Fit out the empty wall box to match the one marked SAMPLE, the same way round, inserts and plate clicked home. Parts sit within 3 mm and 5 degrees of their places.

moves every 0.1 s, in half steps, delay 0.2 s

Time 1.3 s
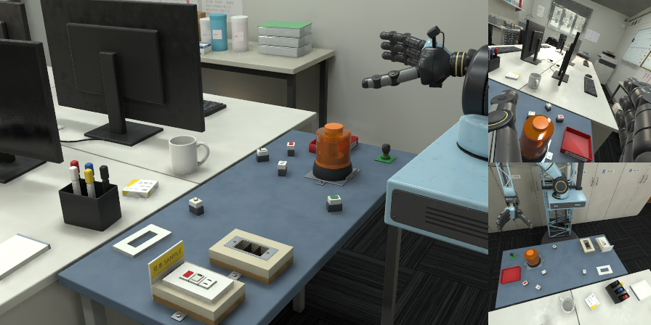C524 R581595606411507546542470586152t500408676i530590678m500590678r470590678e659479541

hold
Ri500503499r500503499
Ri500513494r500513494
Ri500520490r500520490
Ri500528482r500528482
Ri500522485r500522485
Ri500515489r500515489
Ri500508494r500508494
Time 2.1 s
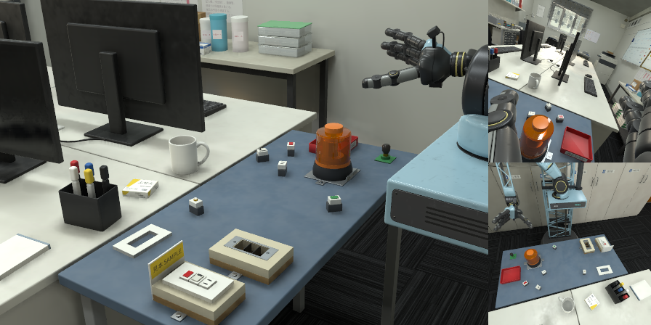C524 R581595606411507546542470586152t500407676i530617663m500590678r470617663e659480541

hold
hold
R496502502499496499500t500504500m500497500
R492504506497488497500t500507500m500493500
R479512514495472493500t500510500m500490500
R464522521494450486500t500511500m500489500
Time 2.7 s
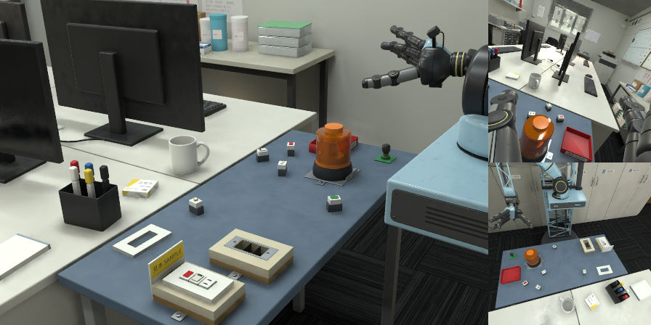C524 R581595606411508544540471587152t500409676i530624658m500588678r470624658e658480541

R452528529493434480500t500510499m500490499
R446532535495428476500t500508499m500489499
R445532534496426475500t500507500m500489500
R441532532500426476500t500506500m500489500
R439530531503428476500t500507500m500489500
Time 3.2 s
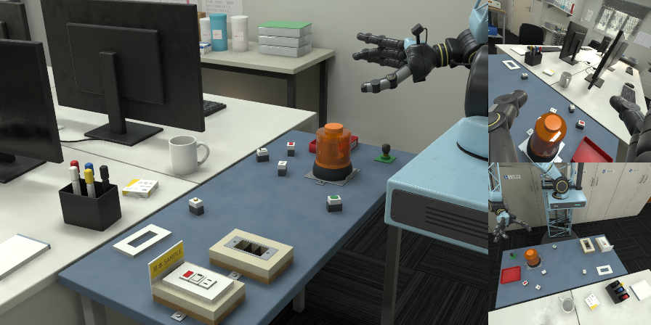C524 R570602611403523494488473595124t500424676i530624658m500571678r470624658e647488558

R440530530507430477500t500507500m500489500
R438530530510428480500t500508500m500489500
R436532528513426480500t500508500m500488500
R433534528515424481500t500509500m500488500
R432532524518424484500t500509500m500488500
